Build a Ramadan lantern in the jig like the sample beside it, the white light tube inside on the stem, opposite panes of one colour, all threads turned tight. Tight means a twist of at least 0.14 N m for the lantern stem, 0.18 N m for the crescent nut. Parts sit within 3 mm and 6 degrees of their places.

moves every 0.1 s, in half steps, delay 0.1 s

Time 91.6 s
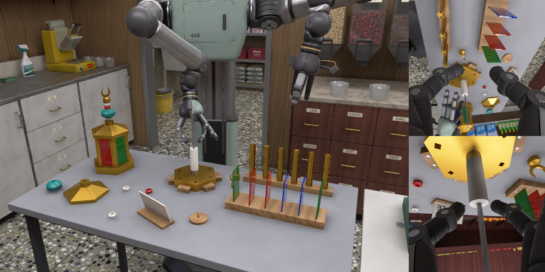C521 R486621561506584446600494502034t500475645i523587641m500526647r477587641e450513552 L567579525480598491463484409028t500524645i523401633m500478646r477400632e633494583

R499382484519530493500i500509492r500509492e438338534 L429574563501532470500r500496496
R498378475520530489500i500508493r500508493e399364544 L429576559499532469500
R498374473518532487500e384394550 L434582558497532471500
R499372471519532485500i500504497r500504497e385414558 L440586555497530471500
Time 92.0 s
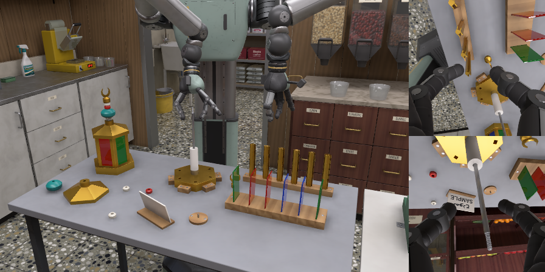C521 R486597559500590456598491480052t500465645i523599632m500534647r477599632e442481559 L553596538501600495439496421031t500525645i523401633m500476647r477400632e614490564

R493374470519534483500 L449582550494528473500
R477382466519536481500 L458574544493524479500
R446410461517536481500 L473556526496516487500
R416438454516538478500 L488538510
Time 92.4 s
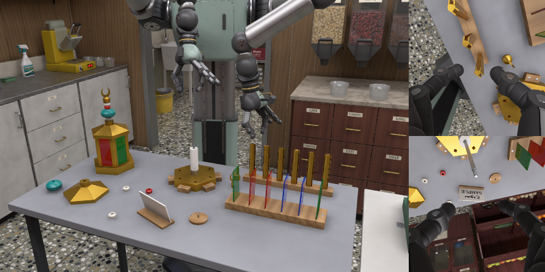C521 R482567550503596470586483451053t500464645i523603629m500535647r477603629e410466576 L542615549520597489423508437032t500526645i523401633m500476647r477401632e582500545

R395468450514536478500e370536566 L497520504
R385488450511534480500e383546568
R384498454510532479500e400554565 L502498502498500500500
R382500456508532479500e412556565 L502498502
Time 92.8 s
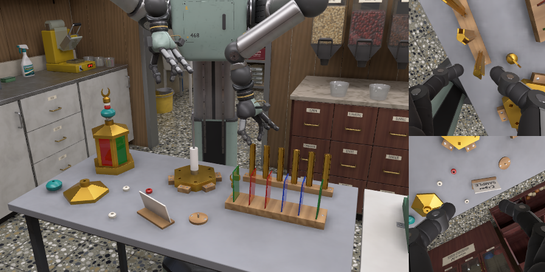C521 R462561540510597478569477431053t500464645i523603629m500535647r477603629e389472587 L541619549521597488422509437032t500526645i523401633m500476647r477401632e581503544

R379500460505532481500
R380500468503532480500
R378500478502532478500
R376498488502532478500 L502498502
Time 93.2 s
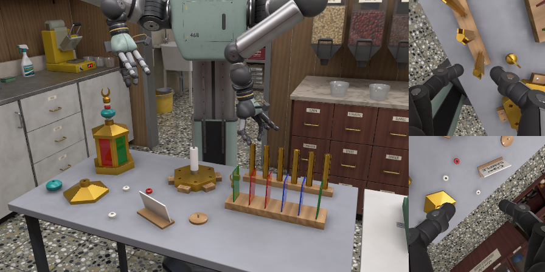C521 R435562531521596479546472416053t500464645i523603629m500535647r477603629e371485602 L541619549521597488422509438032t500526645i523401633m500476647r477401632e580503544

R383498499499532480500
R394500505499528484500
R420500507498520488500
R453498504499514492500
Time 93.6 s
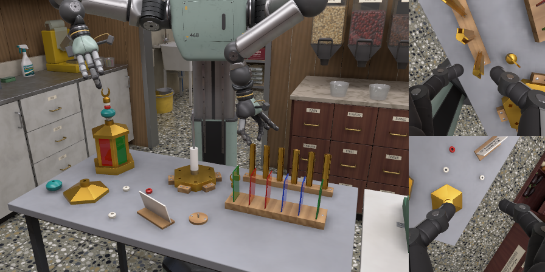C521 R409562529530592474520467408053t500464645i523603629m500535647r477603629e361497619 L541619550521597488422509437032t500526645i523401633m500476647r477401632e580503544

R482496501
R498496500
hold
hold
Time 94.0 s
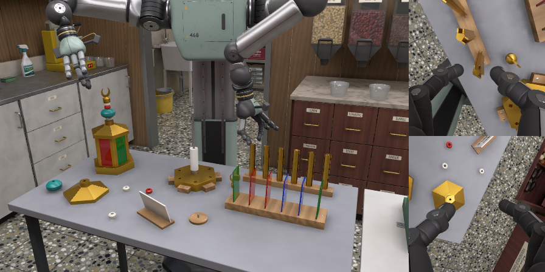C521 R402562529532590472513466407053t500464645i523603629m500535647r477603629e360500623 L541619549521597488422509437032t500526645i523401633m500476647r477401632e580503544

R501498504
hold
R504498503
R506496503 L504500501
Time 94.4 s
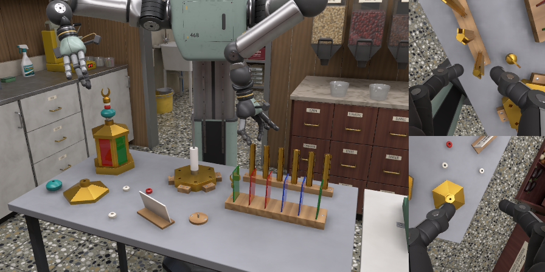C521 R402562530532590472513466407053t500464645i523603629m500535647r477603629e360500623 L541619550521597488422509437032t500526645i523401633m500476647r477401632e580503544

hold
hold
R504498503
hold
